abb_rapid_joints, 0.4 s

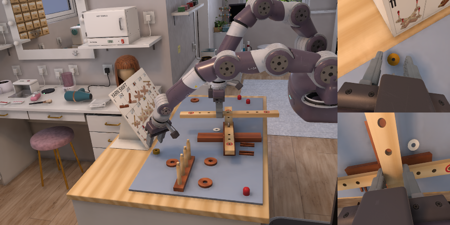R joints -26 31 32 85 0 32 19, 437 -8 127, 0 0 -100, 11 -99 0, 35. L joints 6 76 7 46 34 36 -70, 689 178 71, 36 -29 -89, -64 -77 0, 45. Torso joints 782. Base. Camera 269 1273 703, 28 -88 -40, -96 -26 -8
T_ROB_R: MoveAbsJ [-25.6,31.5,31.6,84.5,0.1,32.1,19.4], vmax, fine, tool0;
T_ROB_R: g_MoveTo 35.4;
T_ROB_L: MoveAbsJ [5.6,75.6,6.6,46.1,33.5,36.2,-69.9], vmax, fine, tool0;
T_ROB_L: g_MoveTo 44.7;
Set_torso [782.3];
Set_base [0.0,0.0,0.0];

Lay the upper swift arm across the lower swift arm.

T_ROB_R: MoveAbsJ [-27.9,34.1,31.6,82.6,0.2,31.5,21.7], vmax, fine, tool0;
T_ROB_R: g_MoveTo 0.0;
Set_base [0.1,0.1,0.0];
